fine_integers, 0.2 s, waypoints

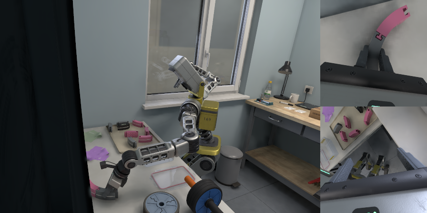R 240 -267 330, 38 40 -83, 37 -89 -26, 110. L 300 723 33, 49 14 -86, 25 -97 -1, 26. Base. Camera -124 1368 705, 27 -91 -32, -95 -31 6
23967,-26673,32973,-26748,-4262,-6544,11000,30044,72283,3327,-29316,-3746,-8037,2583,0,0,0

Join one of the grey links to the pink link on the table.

23971,-26660,32952,-26788,-4248,-6574,11000,30077,72273,3224,-29333,-3743,-7993,4182,-23,2,-3
